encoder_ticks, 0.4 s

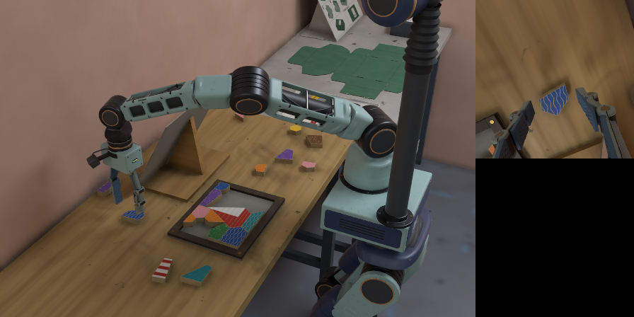R joints -43 60 -34 57 31 71 113, 607 301 68, -1 -1 -100, 99 -17 -1, 72. Torso joints 369. Base. Camera -299 1390 1086, 39 -75 -54, -89 -46 -1
1559,2736,1659,2691,2398,2860,3334,72,369,0,0,2048

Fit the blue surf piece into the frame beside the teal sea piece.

1555,2735,1660,2708,2400,2844,3330,72,369,0,0,2048
